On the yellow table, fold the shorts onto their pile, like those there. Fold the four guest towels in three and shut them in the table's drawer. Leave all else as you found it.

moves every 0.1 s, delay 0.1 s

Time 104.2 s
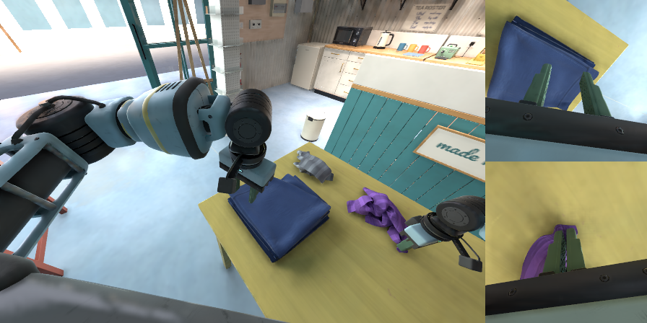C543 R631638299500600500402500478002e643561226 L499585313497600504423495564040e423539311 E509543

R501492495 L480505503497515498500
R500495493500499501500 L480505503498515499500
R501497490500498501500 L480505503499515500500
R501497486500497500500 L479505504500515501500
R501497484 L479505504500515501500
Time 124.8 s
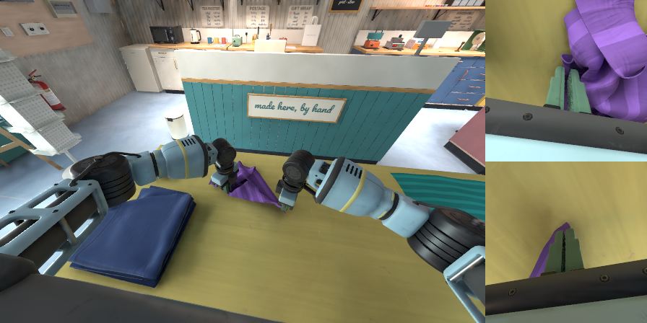C542 R540632331500600499457499410002e598576280 L483639357500600500556500583006e425567308 E509543

R506479508502495499500 L500474497501494500495
R506474509503494499500 L501466497503492499500
R506470510505494498500 L501462498505492499500
R506469511507495498500 L501462499507492498500e486480501
R506468512509495498500 L501462500508493497500
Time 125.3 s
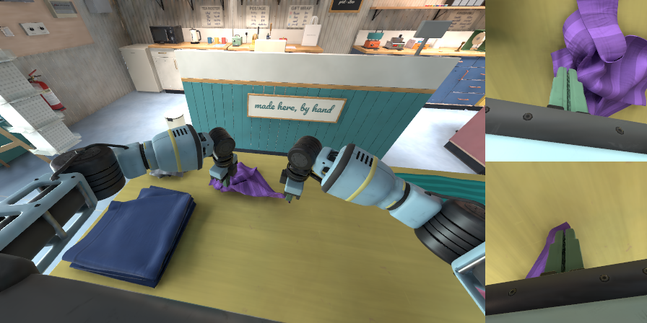C543 R544619336502600506467506406002e600568282 L484623355501600506545494589001e419558309 E509543

R506467511508496498500 L502462501508493497500
R505466510508496498500 L502462501508493498500
R505465510509495498500 L502462501508493498500
R504466510509495498500e506480501 L502462501508493498500
R504465509508496498500 L502462502508493498500
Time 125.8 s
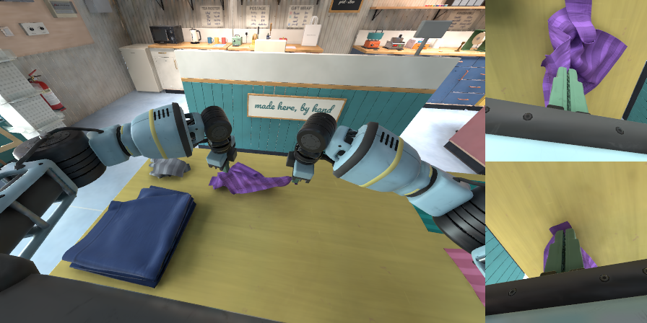C543 R546600342504597522476523406002e604559283 L485602355504597522532478592001e414549309 E509543

R504464509508496498500 L501462502508493497500
R503465509508495498500 L501463502508493497500e496481499
R502464508510497498500 L502462503509495497500e497480499
R503464508511499498500 L502461503511498498500e496482498
R503464508512499498500 L502461504512499498500e495484497
